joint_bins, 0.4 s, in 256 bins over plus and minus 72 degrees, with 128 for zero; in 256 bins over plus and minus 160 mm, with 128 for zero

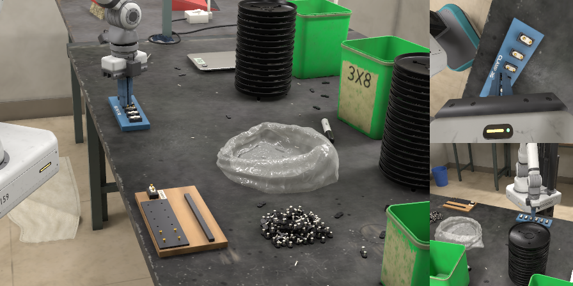R joints -62 18 124 0 39 87, 253 369 805, 0 0 -100, 41 91 0, 4. Torso joints 356. Camera 919 -1003 1385, -27 87 -42, 95 31 3

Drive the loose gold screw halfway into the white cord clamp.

128 128 128 128 128 128 43 128
